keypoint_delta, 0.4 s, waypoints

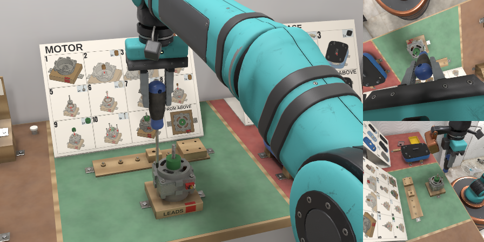R -40 380 765, 0 100 0, -98 0 -21, 33. Camera 655, 1 49 87, 100 -2 0

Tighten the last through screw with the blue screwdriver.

R495500525456500509546499492
